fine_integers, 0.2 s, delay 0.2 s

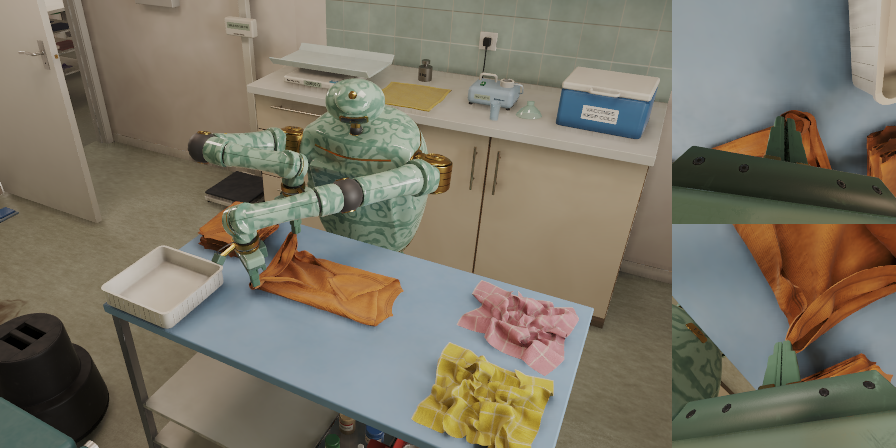R 375 -85 78, 0 1 -100, 96 -29 0, 0. L 613 -68 53, -14 -1 -99, -56 -82 9, 3. Base. Camera 1610 735 1001, -75 -41 -52, -48 88 -2
37475,-8468,7797,-25174,-18697,-34,0,61331,-6795,5293,29449,-9122,-2063,264,0,0,0

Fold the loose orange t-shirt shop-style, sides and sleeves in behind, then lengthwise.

35790,-9033,9250,-23659,-20570,-27,0,61335,-6796,5290,29450,-9132,-2061,375,6,-11,1
